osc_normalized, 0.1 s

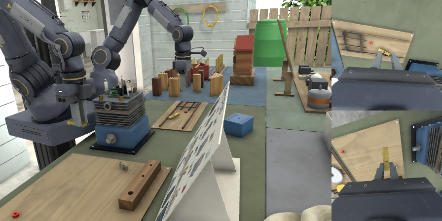R 335 -266 170, 0 -1 -100, 0 100 -1, 15. L 446 242 154, 0 0 -100, 22 -98 0, 26. Base. Camera 926 -806 462, -45 82 -34, 88 47 -5

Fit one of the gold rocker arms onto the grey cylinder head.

[0.004, 0.126, 0.077, -0.005, -0.004, 0.022, 1.00, 0.000, 0.000, 0.000, 0.000, 0.000, 0.000, 0.53, 0.000, 0.000, 0.000]
